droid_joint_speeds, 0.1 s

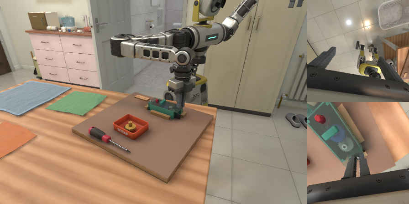R joints 85 104 -87 131 -91 88 32, 263 -403 1003, 0 0 -100, 8 100 0, 10. L joints -21 147 49 71 139 -114 28, 386 265 1375, 0 0 -100, 0 -100 0, 110. Torso joints 463. Base. Camera 733 -957 1400, -67 57 -47, 65 76 0

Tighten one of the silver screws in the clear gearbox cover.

[0.46, -0.01, -0.41, -0.01, -0.05, 0.10, 1.89, 0.93, 0.00, 0.02, 0.00, -0.03, 0.00, -0.02, -0.01, 0.00, -0.006, 0.000, 0.000, 0.00]
